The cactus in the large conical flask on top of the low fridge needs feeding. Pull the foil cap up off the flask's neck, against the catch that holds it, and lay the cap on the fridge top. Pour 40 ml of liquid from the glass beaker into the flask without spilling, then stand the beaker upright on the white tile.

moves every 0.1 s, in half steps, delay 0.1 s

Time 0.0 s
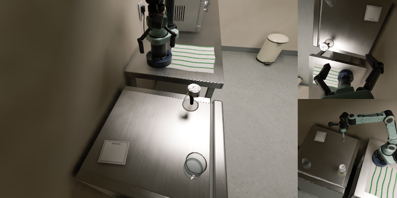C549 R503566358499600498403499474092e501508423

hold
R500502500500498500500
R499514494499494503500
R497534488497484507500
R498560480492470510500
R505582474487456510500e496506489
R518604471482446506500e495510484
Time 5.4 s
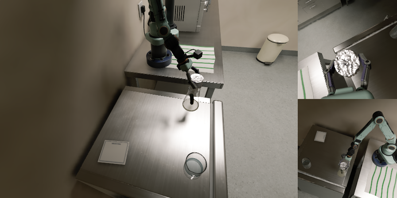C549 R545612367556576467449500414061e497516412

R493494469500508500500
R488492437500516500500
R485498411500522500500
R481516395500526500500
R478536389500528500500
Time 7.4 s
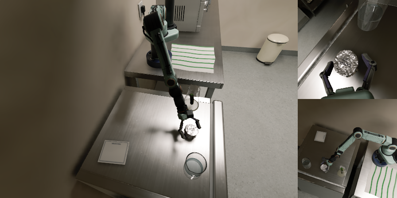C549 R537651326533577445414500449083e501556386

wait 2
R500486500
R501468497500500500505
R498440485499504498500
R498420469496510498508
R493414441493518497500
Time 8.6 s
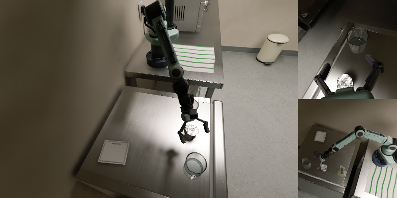C549 R534628302522572434405500469092e505553387

R491482410492522498500
R493492437495516499500
R497498467
R496500486497504499500
hold
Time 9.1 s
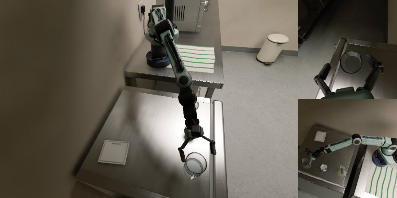C549 R533626289515569429402500480092e511564385

hold
hold
R499510498500502500500
R498524497500504500500
R497546495500506500500e505550497
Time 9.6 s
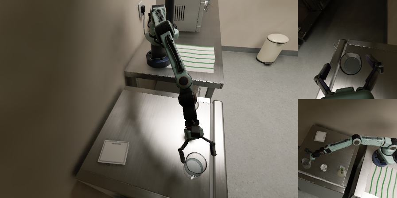C549 R532627288514568428402500481092e511566385

R495562496500506500493e506566499
R495566496
R496560498500502500490
R500542500
R500526500
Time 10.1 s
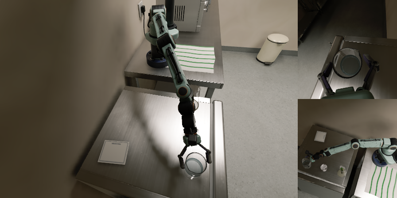C549 R532639287512568428401500484082e513579385

hold
R500504500
hold
R500500500498500501479
hold
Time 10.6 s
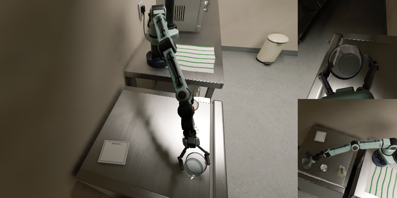C549 R532641287512568428401500484082e513581385

hold
hold
hold
hold
hold
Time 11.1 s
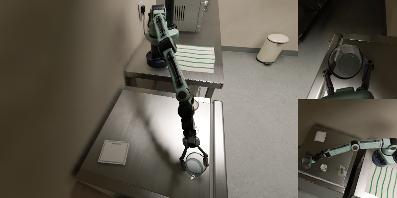C549 R532641287512568427401500484070e513581385

hold
R497492502502498499500
R495482508502496499500
R491462517500490500500
R490444529500484500500
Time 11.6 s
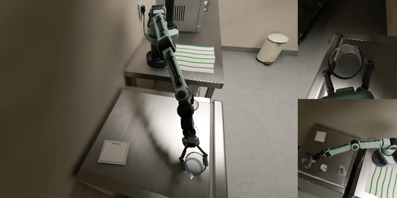C549 R531640288513568428402500482070e510575384

R485424549503476498500
R484416568507470496500
R484414586511466491500
R485420600514464489500
R486428609519464489500
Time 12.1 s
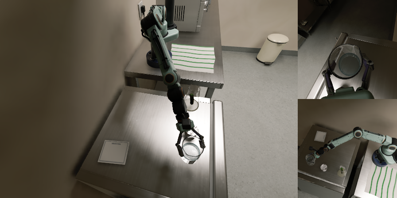C549 R528622303531571437408506461069e493550389

R488438612522462487500
R492444616525462487500
R492450619528462488500
R496456623527462491500
R496460623527462491500
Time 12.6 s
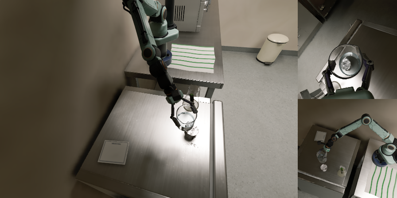C549 R526611326550576459421520442069e481533401

R502464625528462493500
R503468626529462494500
R507474629530462496500
R511480628530462496500
R519488626530462499500
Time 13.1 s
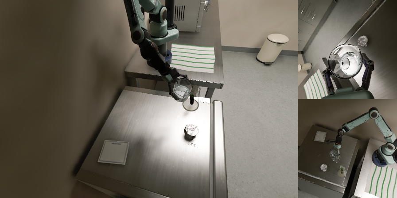C549 R526604353561579490440537429069e478524411

R525498620530462499500
R537510609529462501500
R544520593527464502500
R548526569524468505500
R546528550521474504500
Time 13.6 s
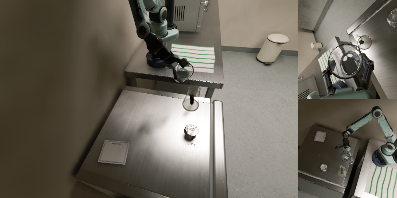C549 R533605377558578523460552424069e481522410

R537524527514482503500
R526520512508488502500
R514512503
R505504501503498501500
R502500499
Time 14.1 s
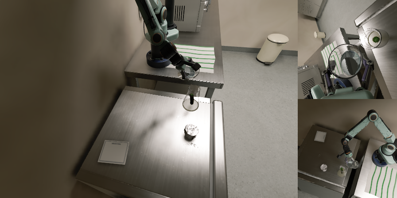C549 R540610382554576536468558425069e485526405

hold
hold
hold
hold
hold
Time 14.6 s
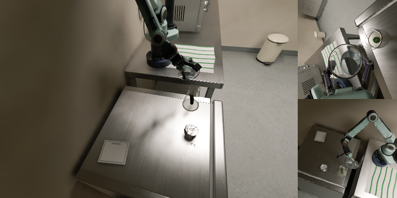C549 R540610382553576536468558425069e485526405

hold
hold
hold
hold
hold
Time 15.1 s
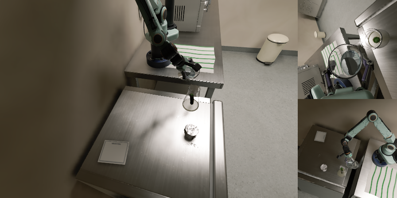C549 R540610382553576536468558425069e485526405

hold
hold
R500500500505500501500
R499500498510500501500
R500500496516500504500
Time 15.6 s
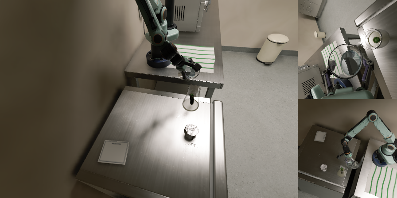C549 R540610382553576537468559426069e485527404

R502500492520500507500
R504500491523500507500
R504500491523500507500
R502500492525500506500
R501500495523500507500
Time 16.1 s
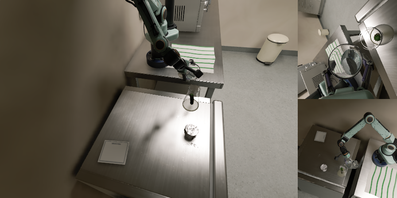C549 R540610380550572549465568436069e486533399

R502498496523500507500
R501498497520500507500
R501498497517500506500
R501498497515500505500
R501498497512500504500
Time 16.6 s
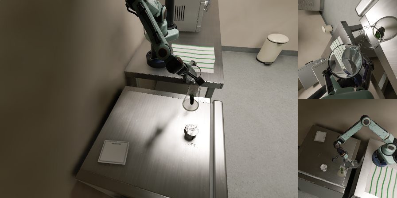C549 R541610379547565560461576447069e487539395

R501498497511500503500
R501500497508500502500
R501498497505500501500
R500498500505500501500
R500498500505500501500
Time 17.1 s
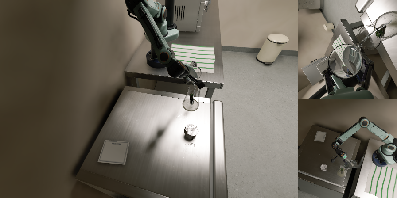C549 R541610379545562564460578452069e487541394

R500500500505500501500
R502500499504500502500
R502500499504500502500
R500498500504500502500
R499498498504500500500
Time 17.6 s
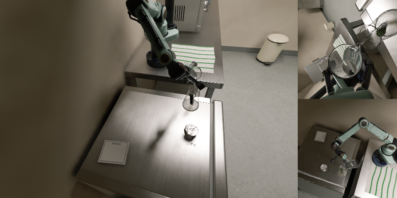C549 R541610379544561566458579455069e488543393

hold
R500500500499500498500
R499500503493500500500
R499500503484500496500
R498500504474500492500
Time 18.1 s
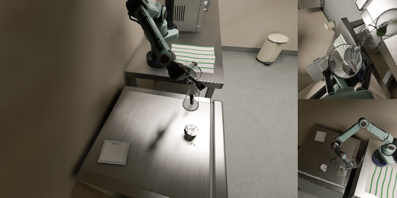C549 R541610379545562564459578453069e487541394

R497500507465500488500
R494500510460500487500
R492498510458502488500e493438544
R484496507458504488500
R471496499461510489500
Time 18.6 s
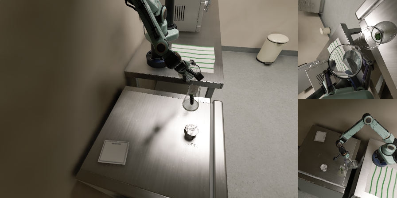C549 R540610381552574544465565432069e485529402

R454496485463516492500
R436500466466524494500
R422502451469530495500
R414508437471534494500
R412510431470536497500
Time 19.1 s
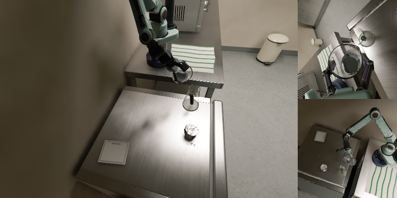C549 R528610375560578517457549424069e478524411

R410514428469538500500
R411516425470538501500
R410518423472538503500
R412518422470536504500
R412518422471536506500
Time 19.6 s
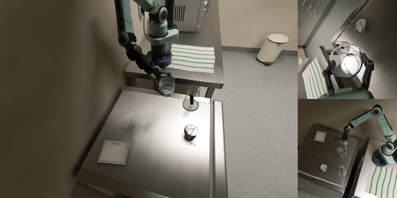C549 R509614359560578482436533430069e470526414

R416520425472536507500
R421518430475534508500
R432516440477530509500
R450512455482522506500
R466508471489516504500
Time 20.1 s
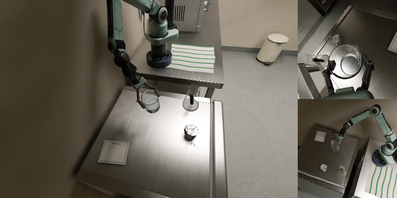C549 R491618344547575453419516443069e465532413

R482504485
hold
hold
hold
R494500494497502502500
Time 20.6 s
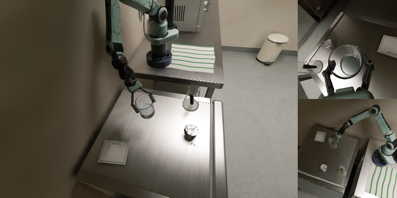C549 R488619341544573448416513447069e464533413

R485504486493508504500
R465510469490516506500
R449514454486522508500
R433520438485530509500
R419526427485536509500
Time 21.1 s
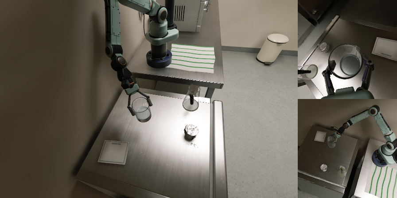C549 R482620335536571440411506455069e463536411

R410530419488540507500
R405534415493542504500
R405540415497542502500
R409548417498542501500
R420552429500538500500
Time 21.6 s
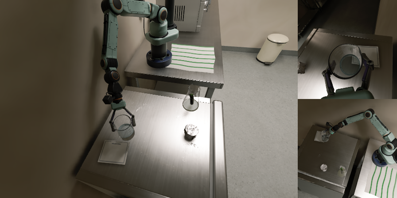C549 R462628317513568428402501482069e462551404

R435552441500532500500
R456546461501522502500
R477538477
R489526490
R495516496500502500500
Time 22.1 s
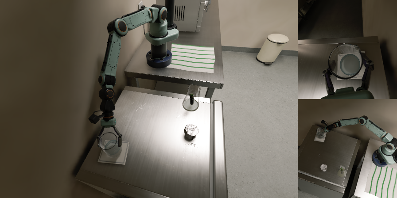C549 R451638307499568427400500500069e464566398

hold
hold
hold
R500502500500500500522
hold
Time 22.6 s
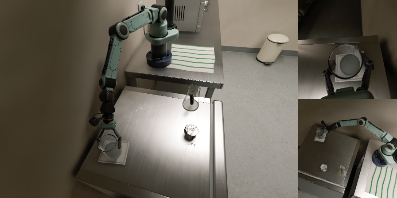C549 R451639307499568427400500501069e464567398

hold
hold
hold
hold
R501498502
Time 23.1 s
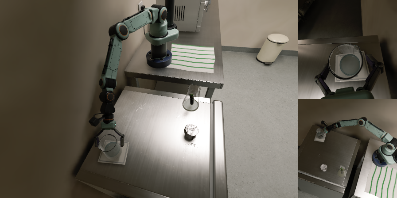C549 R451640307499568427400500501092e464567398

R502492503
R501482506
R500464512
R500444519
R500424531
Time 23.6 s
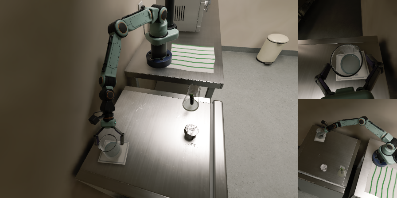C549 R451636308499568427400500501092e463561400

R500410539
R499402545
R500402547
R502420538
R500444528
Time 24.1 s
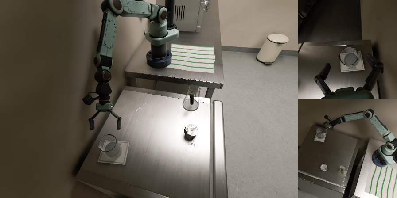C549 R451616317499568427400500501092e462541409

R501470513
hold
hold
hold
hold
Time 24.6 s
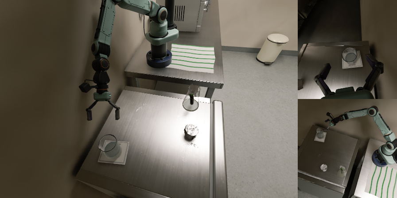C549 R451611320499568427400500501092e462537411

hold
hold
hold
hold
hold
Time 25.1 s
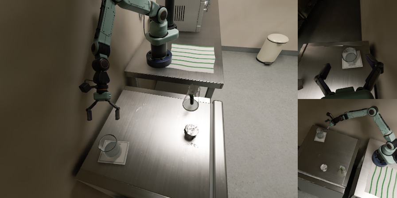C549 R451611320499568427400500501092e462538411

hold
hold
hold
hold
hold
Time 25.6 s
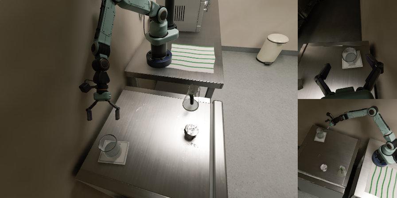C549 R451611320499568427400500501092e462538411

hold
hold
hold
hold
hold
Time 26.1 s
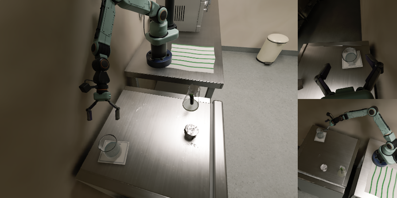C549 R451611320499568427400500501092e462538411

done
